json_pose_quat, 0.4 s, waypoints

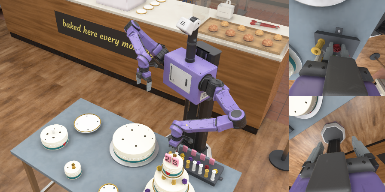R 335 -129 1006, 0 0 -100, 0 -100 0, 94. L 415 279 766, 0 0 -100, -96 -30 0, 26. Base. Camera 1371 1136 2202, -50 -61 -62, -78 63 1
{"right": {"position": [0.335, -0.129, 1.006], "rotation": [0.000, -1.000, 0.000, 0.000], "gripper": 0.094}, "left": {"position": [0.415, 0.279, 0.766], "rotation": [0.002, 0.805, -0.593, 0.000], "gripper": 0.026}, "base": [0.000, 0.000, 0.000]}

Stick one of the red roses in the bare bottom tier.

{"left": {"position": [0.418, 0.272, 0.835], "rotation": [0.001, 0.805, -0.593, 0.001], "gripper": 0.000}}
